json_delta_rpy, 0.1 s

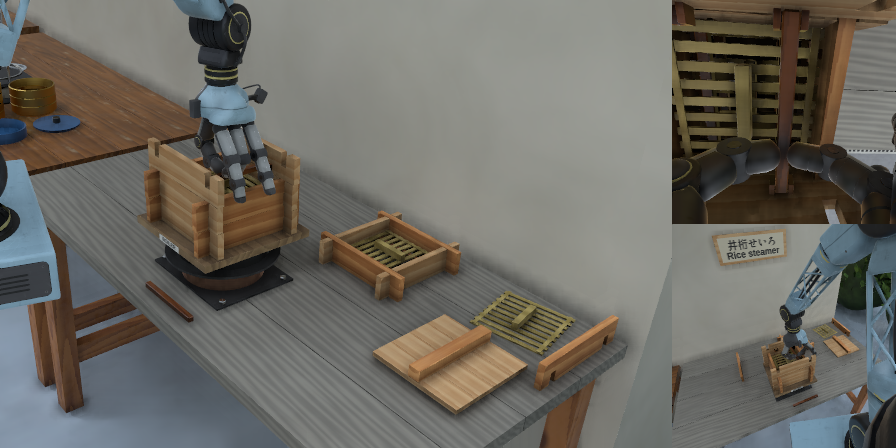R 514 151 245, -1 -6 -100, 26 -96 6, 5, tips 0 -15 158, 30 103 173, 0 13 160, -30 95 176. Base. Camera 79 -1117 847, 42 78 -46, 89 -44 6

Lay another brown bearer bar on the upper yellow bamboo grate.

{"arm": {"grip": 0.04}}
